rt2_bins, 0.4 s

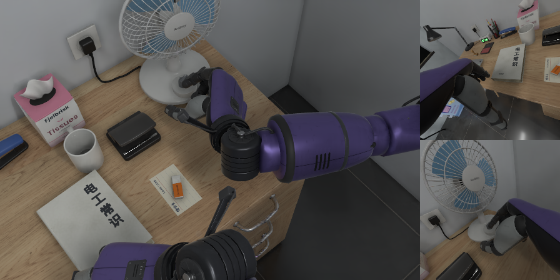R 777 -541 800, 72 -33 -61, -34 -93 11, 37, tips 26 38 218, 26 126 220, 11 76 130, -17 70 116, -37 69 104. L 763 -35 839, 0 0 -100, -100 0 0, 168, tips 26 18 216, 37 -182 218, 7 -183 219, -22 -184 213, -49 -181 180. Camera 582 165 1744, 9 -52 -85, -99 -13 -3

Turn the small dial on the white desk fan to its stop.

0 135 129 128 128 128 128 200 128 128 128 128 128 128 128 128 128 128 128 128 128 128 128 128 128 128 128 128 128 0 128 128 128 128 128 128 128 128 128 128 128 128 128 128 128
